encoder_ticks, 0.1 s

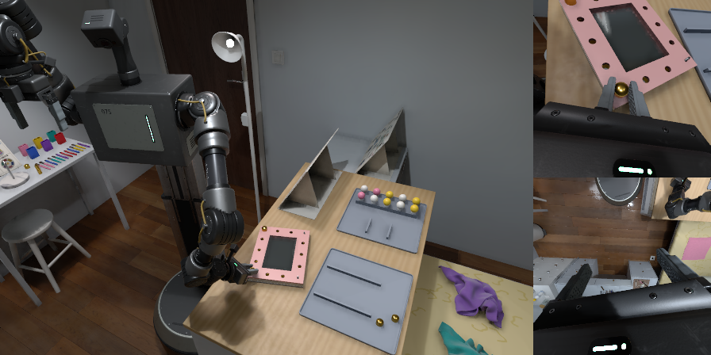R joints 164 4 -121 98 -52 69 -172, 383 -52 742, 0 0 -100, 0 100 0, 110. L joints 58 21 -136 81 -75 5 122, 205 389 51, -63 46 -62, 59 81 0, 22. Torso joints 915. Base. Camera 1014 683 1100, -78 -20 -59, -21 98 -6
3909,2096,674,3163,1454,2836,86,110,2711,2285,496,2965,1199,2100,3435,22,915,0,0,2048

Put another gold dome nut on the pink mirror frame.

3908,2094,673,3161,1454,2837,86,110,2703,2233,455,3006,1179,2016,3428,12,915,0,0,2048
